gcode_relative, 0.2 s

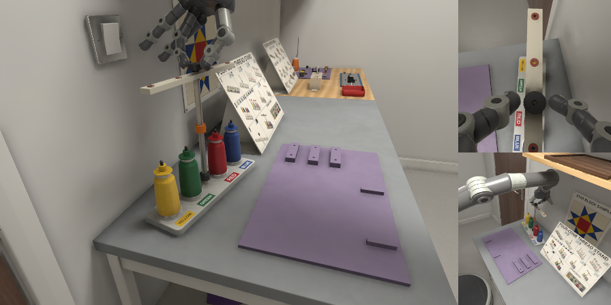R 796 -47 327, 10 51 -86, 98 -20 0, 34, tips 0 -29 176, 30 125 157, 0 27 178, -30 125 157. Base. Camera 511 503 404, 33 -83 -44, -94 -35 -4

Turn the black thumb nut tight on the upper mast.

G91 G1 X0.0 Y0.0 Z0.0 A0.0 B0.0 C0.0 S33.4
